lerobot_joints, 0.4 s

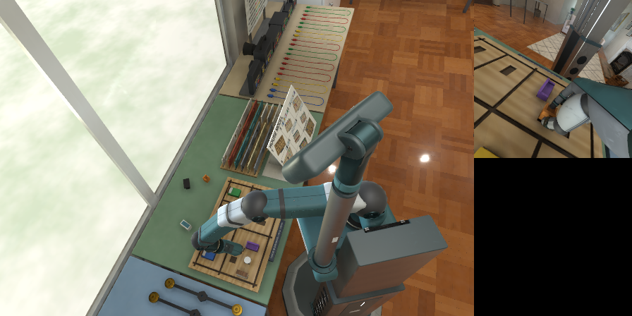R joints -82 81 62 72 -151, 158 457 827, 29 -7 -96, -52 -85 -9, 8, tips 15 30 124, 16 62 125, 7 45 63. Torso joints 797. Base. Camera -331 365 2203, 58 0 -82, -17 -98 -12
{"j1.pos": -81.5, "j2.pos": 81.3, "j3.pos": 62.1, "j4.pos": 71.8, "j5.pos": -150.8, "grip.pos": 9, "thumb_x.pos": 15.3, "thumb_y.pos": 30.3, "thumb_z.pos": 123.8, "index_x.pos": 15.6, "index_y.pos": 62.2, "index_z.pos": 124.8, "middle_x.pos": 6.8, "middle_y.pos": 45.1, "middle_z.pos": 63.1, "t1.pos": 797.0, "forward.pos": 0.0, "left.pos": 0.0, "turn_left.pos": 0.0}

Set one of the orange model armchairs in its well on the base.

{"j1.pos": -81.4, "j2.pos": 80.4, "j3.pos": 64.8, "j4.pos": 67.8, "j5.pos": -150.6, "grip.pos": 0, "thumb_x.pos": 17.2, "thumb_y.pos": 46.4, "thumb_z.pos": 118.7, "index_x.pos": 18.3, "index_y.pos": 45.3, "index_z.pos": 118.7, "middle_x.pos": 6.8, "middle_y.pos": 45.1, "middle_z.pos": 63.1, "t1.pos": 797.0, "forward.pos": -0.1, "left.pos": 0.0, "turn_left.pos": 0.0}
